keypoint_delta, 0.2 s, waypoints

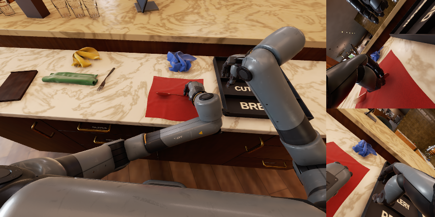R 259 368 393, 0 100 -1, 8 1 100, 41, tips 17 18 124, 26 75 124, 6 75 124, -15 75 121. L 133 483 396, -19 93 33, -11 31 -94, 0, tips 17 -40 122, 24 -55 124, 6 -57 123, -13 -56 120. Base. Head 5 56. Camera 510, 0 83 56, 100 0 0

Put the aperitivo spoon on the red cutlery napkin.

R500500500500500505499500496i500500500r500500500 L500502500t503483493i499515494m500506497r500500500 B500500500
